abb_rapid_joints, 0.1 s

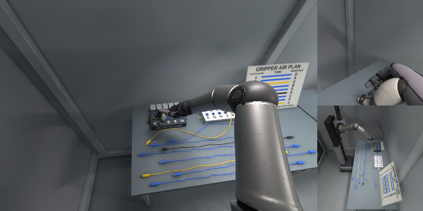R joints 118 19 15 87 54 -33 -69, 538 -39 126, -32 56 -77, 90 44 -6, 9, tips 13 24 105, 13 55 106, 5 36 62, -8 34 55. Torso joints 824. Base. Camera 131 -10 678, 69 -7 -72, -11 -99 0
MoveAbsJ [117.6,19.1,15.2,86.5,53.8,-33.3,-69.3], vmax, fine, tool0;
g_MoveTo 8.7;
Set_thumb [12.8,24.1,104.5];
Set_index [12.6,54.6,105.6];
Set_middle [4.9,36.2,61.8];
Set_ring [-8.3,33.7,55.4];
Set_torso [823.7];
Set_base [0.0,0.0,0.0];

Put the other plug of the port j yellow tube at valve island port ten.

MoveAbsJ [108.3,16.4,15.3,72.7,47.6,-48.1,-69.1], vmax, fine, tool0;
g_MoveTo 9.0;
Set_thumb [12.6,23.3,104.1];
Set_index [12.8,54.2,105.6];
Set_middle [4.7,36.2,62.0];
Set_ring [-8.3,33.7,55.2];
